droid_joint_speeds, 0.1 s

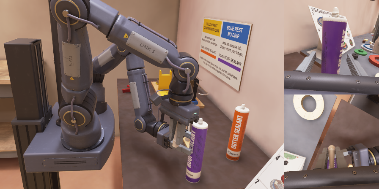R joints 5 5 -8 109 -21 63 -35, 367 -337 189, 0 1 -100, -51 86 1, 18. L joints -56 74 -9 100 4 -68 -5, 446 -292 129, 65 -76 0, -76 -65 -1, 76. Torso joints 539. Base. Camera 189 -927 559, 11 93 -36, 99 -10 4

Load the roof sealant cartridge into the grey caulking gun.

[0.00, 0.00, 0.00, 0.00, 0.00, 0.00, 0.00, 0.86, 0.00, 0.00, 0.00, 0.00, 0.00, 0.00, 0.00, 0.60, 0.000, 0.000, 0.000, 0.00]
